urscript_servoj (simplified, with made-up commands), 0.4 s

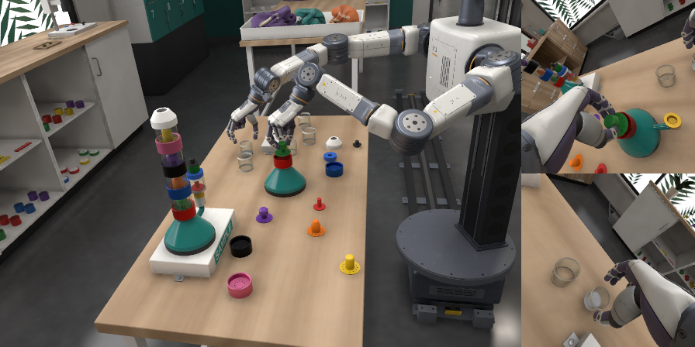R joints 89 12 -99 43 -105 51 -143, 794 -118 80, 0 0 -100, 100 4 0, 60, tips 15 9 125, 24 84 125, 6 84 125, -10 41 66, -21 39 60. L joints 72 22 -56 81 37 -91 52, 693 127 158, 0 0 -100, -99 -16 0, 20, tips 16 -29 124, 24 -64 125, 7 -65 125, -10 -43 56, -22 -42 51. Torso joints 540. Camera 861 1354 756, -6 -87 -49, -99 13 -10
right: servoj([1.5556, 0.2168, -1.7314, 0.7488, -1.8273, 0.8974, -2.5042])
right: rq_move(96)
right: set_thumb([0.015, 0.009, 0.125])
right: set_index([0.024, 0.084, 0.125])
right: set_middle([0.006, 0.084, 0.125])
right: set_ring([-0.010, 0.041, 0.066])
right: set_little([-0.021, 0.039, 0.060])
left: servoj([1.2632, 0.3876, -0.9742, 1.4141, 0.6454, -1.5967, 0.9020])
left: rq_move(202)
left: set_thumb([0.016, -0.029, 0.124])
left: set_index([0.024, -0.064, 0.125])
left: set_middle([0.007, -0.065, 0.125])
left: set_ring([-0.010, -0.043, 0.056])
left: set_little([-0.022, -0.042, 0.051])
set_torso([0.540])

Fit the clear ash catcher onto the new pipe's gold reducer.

right: rq_move(97)
right: set_little([-0.021, 0.039, 0.059])
left: servoj([1.2548, 0.3901, -0.9739, 1.4172, 0.6429, -1.5897, 0.9042])
left: rq_move(241)
left: set_thumb([0.017, -0.040, 0.121])
left: set_index([0.023, -0.060, 0.124])
left: set_middle([0.006, -0.060, 0.123])
left: set_ring([-0.010, -0.042, 0.056])
left: set_little([-0.021, -0.041, 0.052])
